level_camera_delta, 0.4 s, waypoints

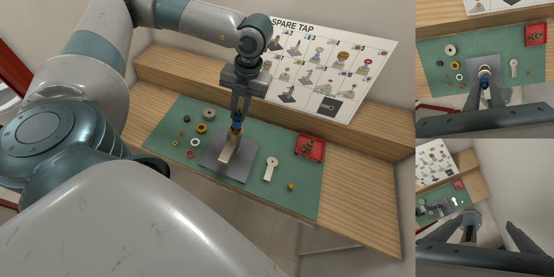R 416 -57 94, 12 99 -7, 54 -12 -83, 128. L 100 477 416, 0 100 0, 91 0 -42, 23. Base. Head 44 56. Camera 719, 0 83 56, 100 0 0

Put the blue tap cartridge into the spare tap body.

R502500500 L499507500500500500492 B500500500 E499500
